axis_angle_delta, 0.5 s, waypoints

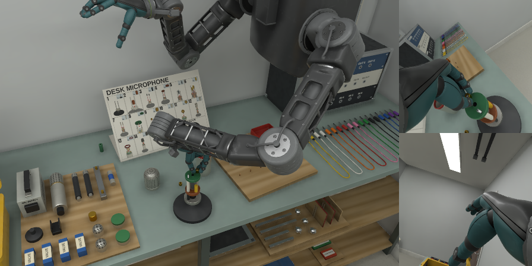R 583 -62 629, 76 30 -57, 61 -7 79, 96, tips 15 -12 123, 21 106 124, 4 106 125, -13 107 122. L 378 111 185, 0 0 -100, 100 0 0, 7, tips 15 -35 125, 24 -57 126, 6 -57 126, -10 -40 66. Base. Camera 734 885 1009, -33 -71 -62, -91 41 2

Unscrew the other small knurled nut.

right position: 0.0 0.0 0.0
left position: 0.1 0.0 0.0; rotation: 0.00 0.04 1.00 1.5; gripper: 0.0; thumb: 0.1 -1.2 -0.4; index: -0.1 0.8 -0.2; middle: 0.0 0.4 -0.1; ring: 0.0 0.0 -0.3
base: 0.0 0.0 0.0
